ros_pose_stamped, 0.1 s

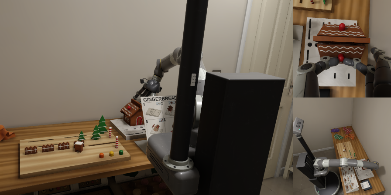R 773 -45 128, -2 39 -92, 99 11 3, 11, tips 0 -21 158, 30 95 177, 0 14 161, -30 95 177. Base. Camera -630 497 594, 90 -36 -26, -35 -93 7
pose: {position: {x: 0.7732, y: -0.0451, z: 0.1280}, orientation: {x: -0.650, y: -0.733, z: -0.143, w: 0.141}}
gripper: {position: 0.0111}
thumb: {thumb_x: 0.0000, thumb_y: -0.0207, thumb_z: 0.1582}
index: {index_x: 0.0303, index_y: 0.0945, index_z: 0.1765}
middle: {middle_x: 0.0000, middle_y: 0.0137, middle_z: 0.1605}
ring: {ring_x: -0.0303, ring_y: 0.0946, ring_z: 0.1765}
base: {forward: 0.0000, left: 0.0000, turn_left: 0.000}

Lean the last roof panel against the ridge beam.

pose: {position: {x: 0.7737, y: -0.0501, z: 0.1339}, orientation: {x: -0.650, y: -0.733, z: -0.143, w: 0.141}}
gripper: {position: 0.0177}
thumb: {thumb_x: 0.0000, thumb_y: -0.0247, thumb_z: 0.1582}
index: {index_x: 0.0303, index_y: 0.0949, index_z: 0.1763}
middle: {middle_x: 0.0000, middle_y: 0.0177, middle_z: 0.1605}
ring: {ring_x: -0.0303, ring_y: 0.0942, ring_z: 0.1767}
